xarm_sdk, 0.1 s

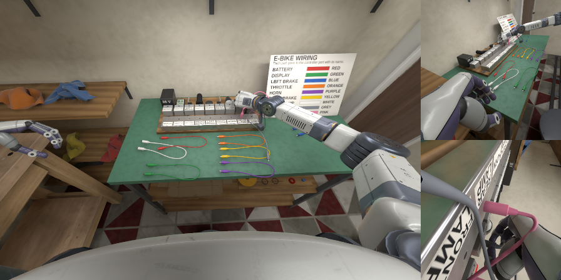R 751 -194 68, 86 -9 -50, 14 99 6, 0, tips 15 36 106, 18 57 109, 7 45 63, -10 43 56, -22 42 51. L 390 479 183, -25 -49 -84, -75 64 -15, 24, tips 15 -28 124, 21 -66 125, 4 -66 125, -12 -67 122, -27 -69 109. Base. Camera 124 -3 540, 61 -3 -79, -5 -100 0
right.set_servo_cartesian([750.9, -194.5, 68.0, 172.7, 59.9, 165.6])
right.set_gripper_position(1)
right.move_thumb(15.1, 35.6, 105.8)
right.move_index(18.4, 56.7, 108.6)
right.move_middle(6.7, 44.8, 62.5)
right.move_ring(-10.3, 43.5, 55.9)
right.move_little(-22.5, 42.4, 51.0)
left.set_servo_cartesian([389.7, 479.2, 182.7, -169.6, -31.8, -136.1])
left.set_gripper_position(211)
left.move_thumb(15.1, -27.5, 124.4)
left.move_index(21.0, -66.2, 125.4)
left.move_middle(4.1, -66.5, 125.0)
left.move_ring(-12.4, -67.2, 121.7)
left.move_little(-27.4, -68.8, 109.3)
base.move(0.0, 0.0, 0.0)

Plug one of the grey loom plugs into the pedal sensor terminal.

right.set_servo_cartesian([749.7, -196.5, 67.4, 173.7, 59.6, 166.4])
right.set_gripper_position(0)
right.move_thumb(20.5, 55.2, 93.5)
right.move_index(22.9, 36.2, 93.9)
right.move_middle(6.7, 44.8, 62.6)
right.move_ring(-10.4, 43.5, 55.8)
right.move_little(-22.1, 42.4, 51.1)
left.set_servo_cartesian([390.4, 478.6, 182.9, -169.7, -31.8, -136.1])
left.set_gripper_position(207)
left.move_thumb(15.2, -27.5, 124.4)
left.move_index(21.0, -66.4, 124.7)
left.move_middle(4.1, -65.8, 125.5)
left.move_ring(-12.4, -67.1, 121.7)
left.move_little(-27.3, -68.6, 109.3)
base.move(0.0, 0.2, 0.0)
